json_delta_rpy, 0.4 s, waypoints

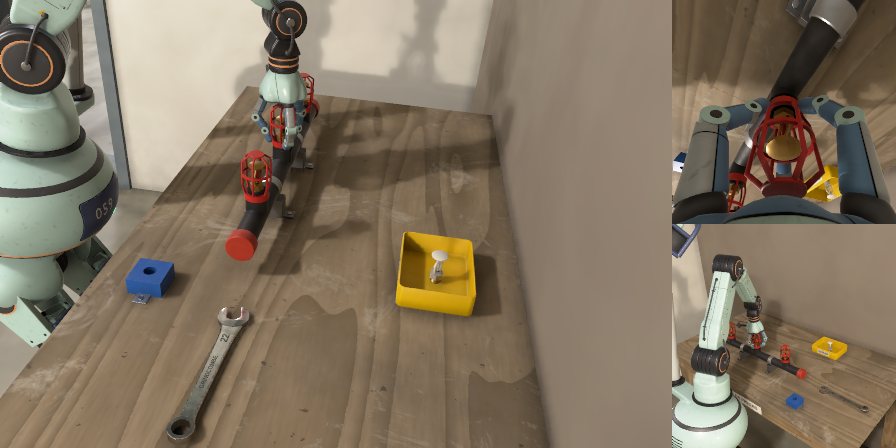R 382 180 921, 0 1 -100, 100 0 0, 38, tips 0 -26 146, 23 14 146, -24 14 146. Base. Camera 639 -943 1471, -10 83 -55, 99 16 7

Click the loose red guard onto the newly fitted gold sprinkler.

{"arm": {"position": {"x": -0.8, "y": -0.1, "z": -11.9}, "grip": 0.30, "thumb": {"thumb_x": 0.0, "thumb_y": -3.5, "thumb_z": 0.1}, "index": {"index_x": 3.1, "index_y": 1.8, "index_z": 0.3}, "middle": {"middle_x": -2.9, "middle_y": 1.8, "middle_z": 0.3}}}
